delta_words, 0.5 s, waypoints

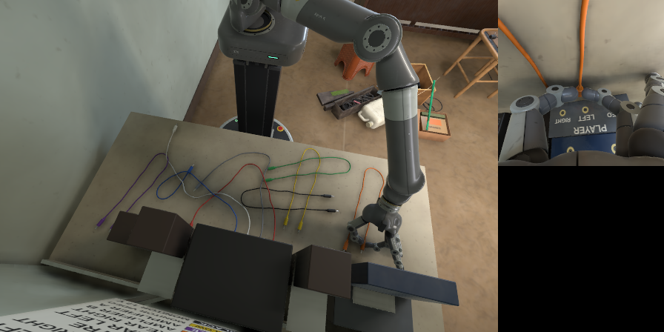R 406 851 101, -18 81 -55, 88 -12 -46, 5, tips 0 -17 158, 30 114 165, 0 11 161, -30 114 166. Base. Camera 863, 0 90 43, 100 0 0

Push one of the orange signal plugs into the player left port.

R right 2 up 60 away 23 tipnear 1 ccw 4 tipright 1 close 5t500509496i500487508m500486492r500495503 B500500500
